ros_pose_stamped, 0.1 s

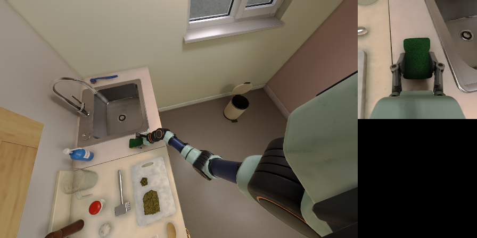R 400 -343 933, 81 -14 -57, -17 -99 0, 52. Base. Camera 183 -60 1744, -12 -42 -90, -96 27 0
pose: {position: {x: 0.4004, y: -0.3431, z: 0.9335}, orientation: {x: 0.883, y: -0.077, z: 0.462, w: 0.040}}
gripper: {position: 0.0520}
base: {forward: 0.0000, left: 0.0000, turn_left: 0.000}

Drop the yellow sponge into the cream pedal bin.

pose: {position: {x: 0.3997, y: -0.3419, z: 0.9365}, orientation: {x: 0.884, y: -0.077, z: 0.459, w: 0.039}}
gripper: {position: 0.0491}
